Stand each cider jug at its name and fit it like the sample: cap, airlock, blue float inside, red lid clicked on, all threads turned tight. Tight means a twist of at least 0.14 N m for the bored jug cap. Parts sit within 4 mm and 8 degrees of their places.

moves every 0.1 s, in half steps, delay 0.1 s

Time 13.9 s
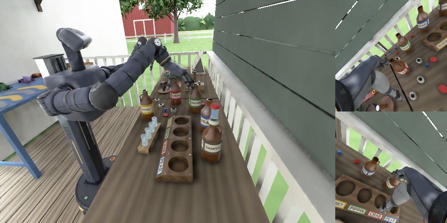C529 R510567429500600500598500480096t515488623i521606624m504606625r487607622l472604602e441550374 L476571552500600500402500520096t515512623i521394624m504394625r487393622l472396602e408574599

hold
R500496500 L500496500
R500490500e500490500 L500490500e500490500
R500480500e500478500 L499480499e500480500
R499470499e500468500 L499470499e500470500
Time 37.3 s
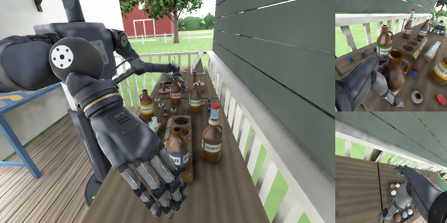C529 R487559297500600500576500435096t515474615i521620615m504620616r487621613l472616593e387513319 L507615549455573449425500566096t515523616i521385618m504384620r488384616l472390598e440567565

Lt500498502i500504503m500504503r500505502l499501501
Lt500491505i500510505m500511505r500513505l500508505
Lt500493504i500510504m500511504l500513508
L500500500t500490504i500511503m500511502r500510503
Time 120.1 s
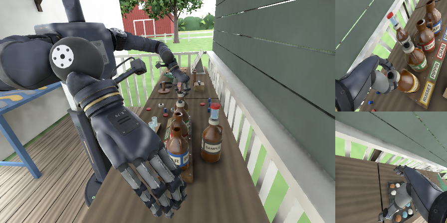C529 R487559297500600500576500435096t515474615i521620615m504620616r487621613l472616593e387512319 L514588463500600501431499572034t515477624i525428625m507428625r491460559l479461554e481533559

L499500501499576501500
L499500501499574501500
L500500503500574500500r499499499l500499499
L499500501500578500500
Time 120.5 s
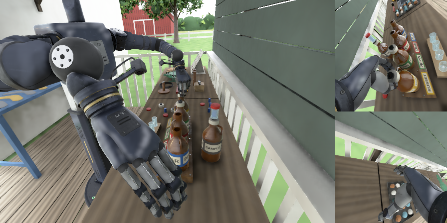C529 R487559297500600500576500435096t515474615i521620615m504620616r487621613l472616593e387512319 L514588463500600501481499598034t514477624i525429625m507428625r491459558l479460552e481529560

L499500501500584500500e530508462
L500500500500592500500t505462485r500499499l500499499
L500500500500600500500
L499500501500606500500
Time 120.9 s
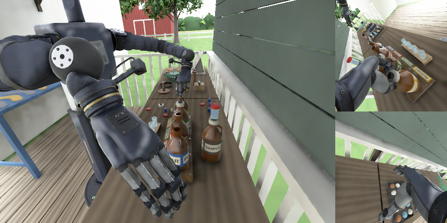C529 R487559297500600500576500435096t515474615i521620615m504620616r487621613l472616593e387512319 L514588463500600501546499589034t514477624i525429625m507428625r490458556l478459551e487531552

L499500501500608500500e546508411
L499500501500608500500e545490410
L499500501500608500500
L497500500501608499500e530488415
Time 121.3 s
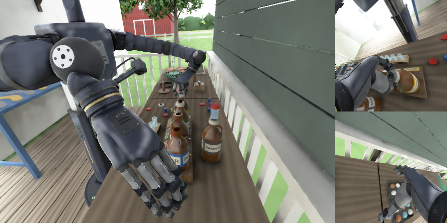C529 R487559297500600500576500435096t515474615i521620615m504620616r487621613l472616593e387512319 L514588463500600499596500527034t514477624i525429625m507428625r490458556l478458551e497533534

L497500500503594500500t505465487i497517495m499518494r500499499e524472432
L499500501503574500500t505468489i497516496m499516495e519458450
L499500501501544499500t501486497i499507499m500507498r500499500
L499500501500516500500t499500500i501500500m500499500r500501501
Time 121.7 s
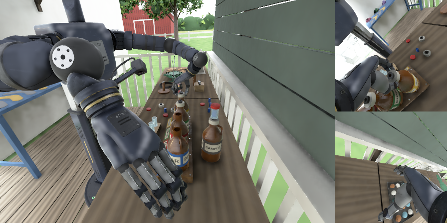C529 R487559297500600500576500435096t515474615i521620615m504620616r487621613l472616593e387512319 L514588463500600500593500464034t516478624i524428625m506428625r490457556l478458551e502527519

Lt498502500i501499500m500498500
L500500503t499502500i500497500m500497500
Lt499502500i500496500m500496500
Lt500507499i500494500m500494500r500501502l500501503
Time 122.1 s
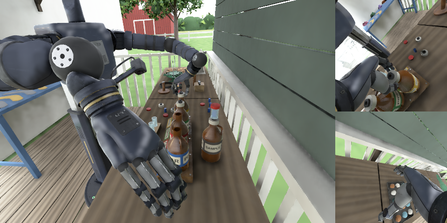C529 R487559297500600500576500435096t515474615i521620615m504620616r487621613l472616593e387512319 L514588463500600500592500461040t515482625i525426625m507426625r490458556l478458551e503526518

Lt500505500i499497500m500497500r500501506
Lt500502500i499498500l501502506
Ll500501504
Li500499500m500499500r500500502l500500503
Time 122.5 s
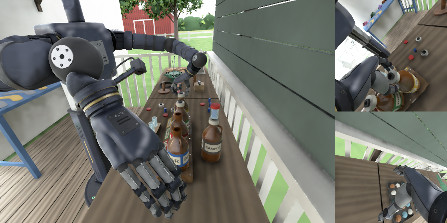C529 R487559297500600500576500435096t515474615i521620615m504620616r487621613l472616593e387512319 L514588463500600500592500461049t515486625i524422625m507422625r490459562l479460555e503526518

L500500500500478500500r500500502l500500502e498494513
L499500501500450500500
L499500501500424500500r500500502
L499500501500404500500r500500502l500500501e480508570
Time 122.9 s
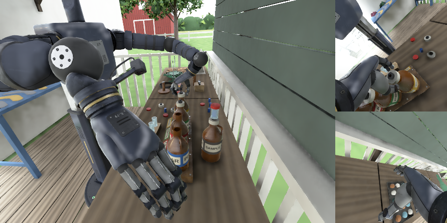C529 R487559297500600500576500435096t515474615i521620615m504620616r487621613l472616593e387512319 L514588463500600500599500486049t515485625i524421625m507421625r490459564l478460558e502526521

L500498503499394499500
L499498501499392499500e465496592
L497500500499392501500
L500500500497392500500l501501501
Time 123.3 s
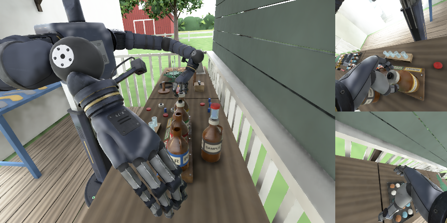C529 R487559297500600500576500435096t515474615i521620615m504620616r487621613l472616593e387512319 L514588463500600501579499562049t515485625i524421625m507421625r490459566l478460559e496527538

L500498500499398499500e457482575
L497498500499406499500
L497500500499414499500
L499500499500424500500
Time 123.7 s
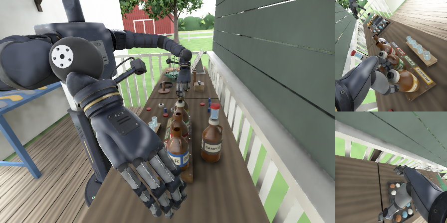C529 R487559297500600500576500435096t515474615i521620615m504620616r487621613l472616593e387512319 L514588464500600501515499599049t515485625i524421625m507421625r490459566l479461560e487523555

L499498499500430500500
L497500500499432501500
L499500499499430501500e485524514
L500500500500428500500e489546502
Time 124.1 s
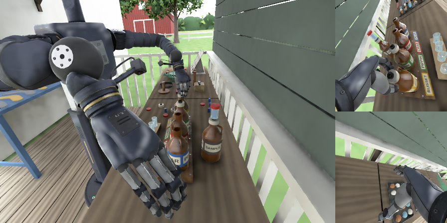C529 R487559297500600500576500435096t515474615i521620615m504620616r487621613l472616593e387512319 L513588463499600501462499593049t515485625i524421625m507421625r490459566l479461560e483522560

L500500500501424499500e495556491
L501500499500412497500
L503500497499404499500t501498500i500501500m500501500
L503498497499414499500t500499500
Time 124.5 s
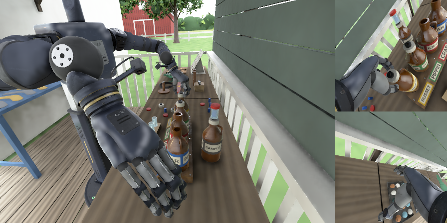C529 R487559297500600500576500435096t515474615i521620615m504620616r487621613l472616593e387512319 L513588463500600500415500553049t515485625i524421625m507421625r490459566l479461560e482533558

L501500499501434499500
L500502500503464500500
L501500501501488501500
hold
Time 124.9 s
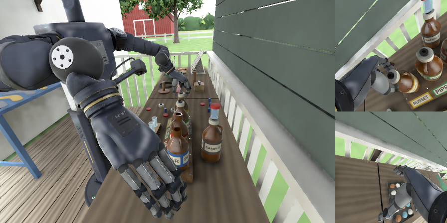C529 R487559297500600500576500435096t515474615i521620615m504620616r487621613l472616593e387512319 L514588463500600500401500515047t515484625i524422625m507421625r490459566l479461560e487540549

hold
hold
Lt500496500i500504500m500505500
L500502500t500488500i500512500m500512500
Lt501490499i499505500m500505499r500500499l500500499
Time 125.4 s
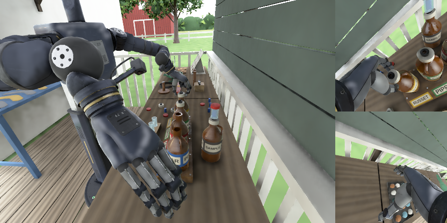C529 R487559297500600500576500435096t515474615i521620615m504620616r487621613l472616593e387512319 L514588463500600500401500515046t515484625i524423625m507423625r490459566l479461560e487540548

Lt500500499i499500500m500501500r500501500l500499500
Lt501485496i499507498m499507497r500500499l500500499
L500500500t503471491i498516496m499515495r500500497l500500497
L500500500500504500500t504462486i498521494m499520492
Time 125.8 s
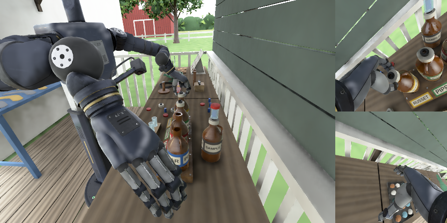C529 R487559297500600500576500435096t515474615i521620615m504620616r487621613l472616593e387512319 L514588463500600500401500515036t515479624i524427625m506427625r490460566l479461559e487540548

L501498501500528500500r500500497l501499497
L500500500500554500500t504462486i498520494m500519493r500500497l501499498
L499500501500578500500l501499498
L499500501500594500500r500500497l500500498e475450550
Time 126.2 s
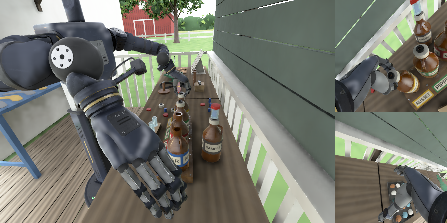C529 R487559297500600500576500435096t515474615i521620615m504620616r487621613l472616593e387512319 L514588463500600500406500535033t515477624i524429625m506429625r490460562l479460556e485537553

L499500501500592500500
L499500501499582501500r500499497l500500498
L499500501499576501500
L499500501500574500500
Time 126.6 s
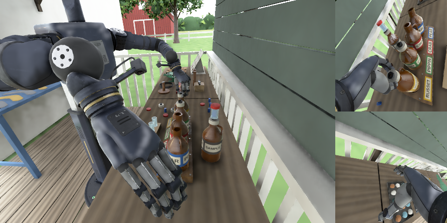C529 R487559297500600500576500435096t515474615i521620615m504620616r487621613l472616593e387512319 L514588463500600501449499586033t515477624i525429625m506429625r491459559l479460553e481529561

L499500501500574500500r499499499l500499499
L499500501500574500500
L499500501499570501500
L499500501499560501500r500499499l500499499
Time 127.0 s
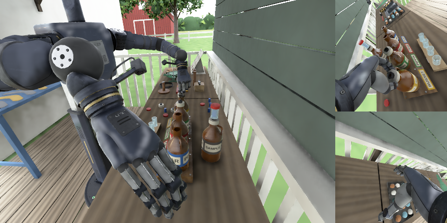C529 R487559297500600500576500435096t515474615i521620615m504620616r487621613l472616593e387512319 L514588463500600501502499600033t515477624i525429625m506428625r490458557l479459552e484528558

L499498501500536500500e515500481
L499498501
L499498501500502500500
hold
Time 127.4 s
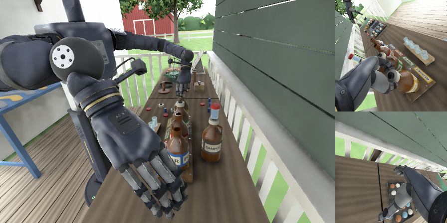C529 R487559297500600500576500435096t515474615i521620615m504620616r487621613l472616593e387511319 L514588463500600501531499595033t514477624i525429625m506428625r490457556l478458551e487529553

hold
L499500501500506500500
L499502501500528500500
L499502501500552500500
